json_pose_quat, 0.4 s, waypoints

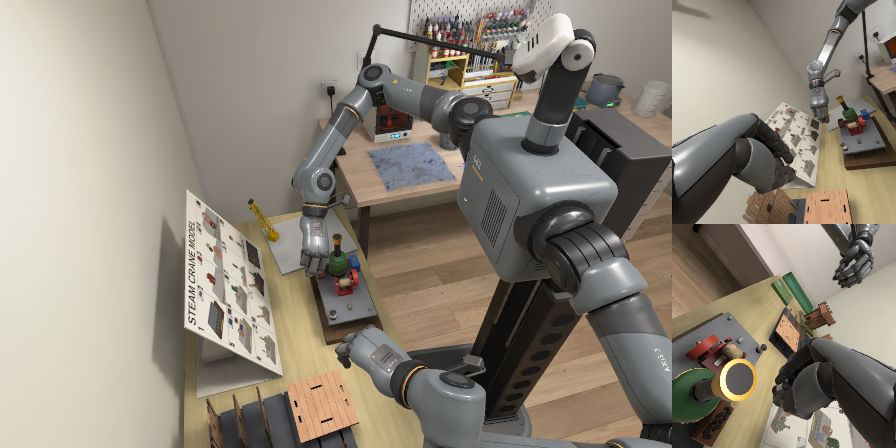R 504 -81 159, 29 3 -96, -6 100 1, 6, tips 17 37 123, 25 60 124, 6 58 124, -13 42 57. L 437 263 297, 20 -36 -91, -54 74 -41, 4, tips 17 -36 124, 24 -57 124, 6 -56 125, -13 -57 121. Base. Camera 525 620 948, -9 -73 -68, -99 13 -1
{"right": {"position": [0.504, -0.081, 0.159], "rotation": [0.149, -0.030, 0.988, 0.010], "gripper": 0.006, "thumb": [0.017, 0.037, 0.123], "index": [0.025, 0.060, 0.124], "middle": [0.006, 0.058, 0.124], "ring": [-0.013, 0.042, 0.057]}, "left": {"position": [0.437, 0.263, 0.297], "rotation": [0.041, -0.298, 0.931, -0.206], "gripper": 0.004, "thumb": [0.017, -0.036, 0.124], "index": [0.024, -0.057, 0.124], "middle": [0.006, -0.056, 0.125], "ring": [-0.013, -0.057, 0.121]}, "base": [0.000, 0.000, 0.000]}

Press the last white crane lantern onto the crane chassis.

{"right": {"position": [0.425, -0.016, 0.154], "rotation": [0.133, -0.047, 0.990, 0.026], "gripper": 0.000, "thumb": [0.019, 0.053, 0.117], "index": [0.024, 0.051, 0.121], "middle": [0.006, 0.049, 0.120]}, "left": {"position": [0.436, 0.263, 0.296], "thumb": [0.017, -0.036, 0.123], "index": [0.024, -0.056, 0.124], "middle": [0.006, -0.057, 0.125], "ring": [-0.014, -0.058, 0.121]}}
